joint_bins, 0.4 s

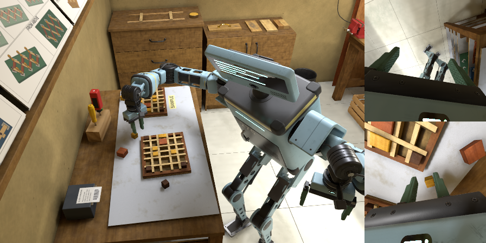R joints 109 69 -71 99 -89 98 -70, 493 -422 88, 0 6 -100, 99 16 0, 36. L joints 68 98 -3 123 117 -115 65, 299 440 249, 0 -1 -100, 47 -88 1, 110. Torso joints 380. Base. Camera 956 653 1057, -44 -64 -63, -81 58 -3

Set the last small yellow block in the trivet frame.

124 128 126 113 116 125 93 83 129 128 127 128 128 128 128 255 128 128 128 128
